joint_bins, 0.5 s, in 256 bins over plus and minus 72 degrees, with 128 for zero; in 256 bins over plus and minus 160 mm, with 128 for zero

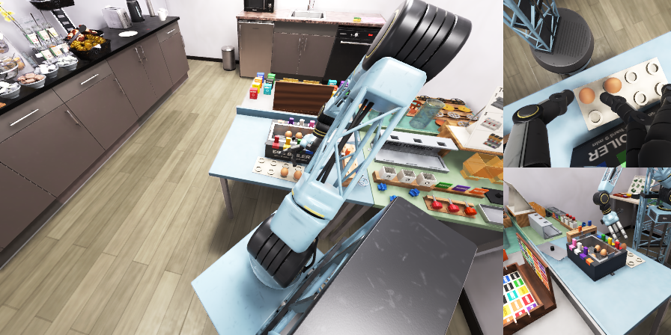R joints 85 35 23 113 -4 58 -68, 291 -428 863, -3 43 -90, 99 15 3, 46, tips 0 -36 176, 30 124 157, 0 34 178, -30 124 157. Torso joints 436. Camera -2 153 1583, 48 -41 -77, -65 -76 0

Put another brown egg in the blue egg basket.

126 135 126 128 126 121 129 77 128 128 128 128 128 128 128 128 128 128 128 128 128
